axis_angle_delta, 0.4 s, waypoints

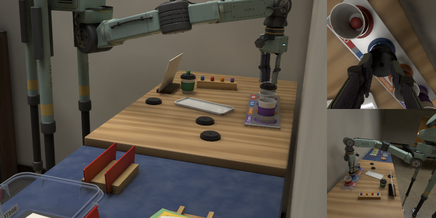R 841 99 107, 0 0 -100, 82 -57 0, 30. Base. Camera 917 -1405 445, -28 91 -30, 95 30 3

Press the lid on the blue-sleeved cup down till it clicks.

position: 0.0 0.0 -0.8; rotation: -0.96 0.19 -0.18 0.1
base: 0.0 0.0 0.0
